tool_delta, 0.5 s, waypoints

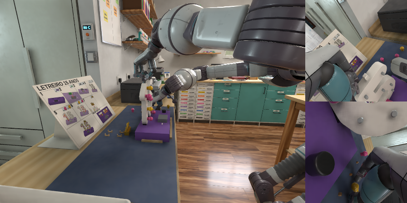R 2 319 952, -3 80 59, -100 -1 -3, 15, tips 21 33 153, 23 83 155, 9 54 93. L -42 105 751, -1 100 0, 85 1 -53, 0, tips 30 -54 100, 26 -60 154, 8 -55 93. Base. Camera 354, 0 27 96, 100 0 0

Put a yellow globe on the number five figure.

R501500502500500500494t500504500i500495500m500500500 L500500500t500499500i500501500m500500500 B500500500
